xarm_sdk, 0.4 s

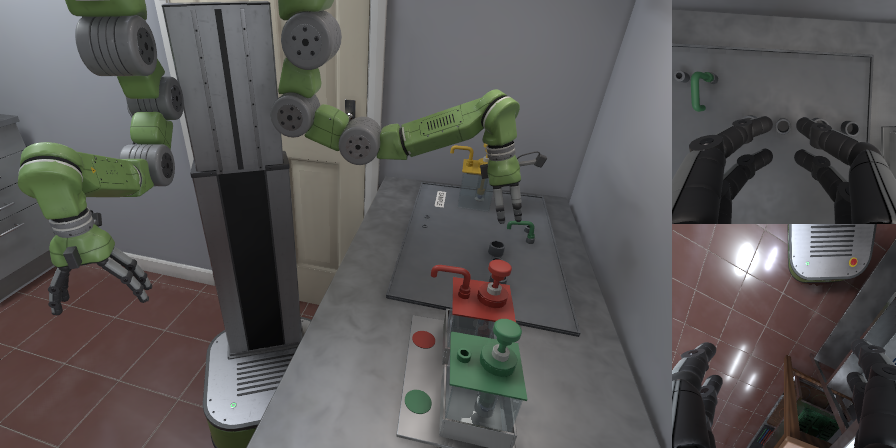R 373 -266 956, 0 0 -100, 0 100 0, 126, tips 18 -74 147, 18 74 147, -18 74 147, -18 -74 147. L 291 632 970, 17 25 -95, 87 -49 3, 22, tips 18 19 146, 18 -19 146, -18 -19 147, -18 19 147. Base. Camera 1026 46 1454, -84 18 -52, 21 98 -1
right.set_servo_cartesian([373.1, -266.0, 956.0, 179.9, -0.1, 180.0])
right.set_gripper_position(850)
right.move_thumb(18.4, -73.8, 146.7)
right.move_index(18.4, 73.7, 146.7)
right.move_middle(-18.4, 73.7, 146.7)
right.move_ring(-18.4, -73.7, 146.7)
left.set_servo_cartesian([291.5, 632.1, 969.7, 178.4, -17.2, 61.3])
left.set_gripper_position(149)
left.move_thumb(18.3, 19.1, 146.2)
left.move_index(18.4, -19.1, 146.5)
left.move_middle(-18.4, -18.9, 146.7)
left.move_ring(-18.4, 19.0, 146.7)
base.move(0.0, 0.0, 0.0)

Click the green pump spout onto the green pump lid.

right.set_servo_cartesian([373.2, -265.6, 956.0, 180.0, -0.1, 180.0])
left.set_servo_cartesian([220.2, 718.7, 940.0, 179.2, -9.8, 60.7])
left.set_gripper_position(147)
left.move_index(18.4, -19.2, 146.4)
left.move_middle(-18.4, -18.3, 146.0)
left.move_ring(-18.4, 18.6, 146.6)
base.move(0.1, 0.2, 0.0)
